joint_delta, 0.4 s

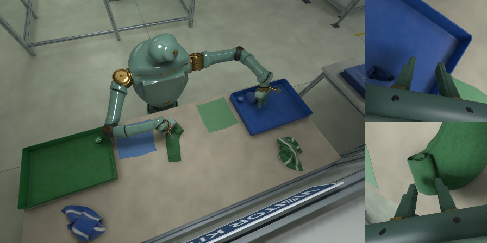R joints 79 33 -75 117 114 -91 86, 401 -19 65, -16 44 -88, 31 -83 -47, 33. L joints 135 94 -110 99 108 -95 53, 478 585 175, 40 13 -91, 33 -94 1, 36. Torso joints 230. Base. Camera 858 -163 1094, -42 19 -89, 34 94 4

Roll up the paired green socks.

R626404418490540391670505 L500500500500500501500500 B500500500
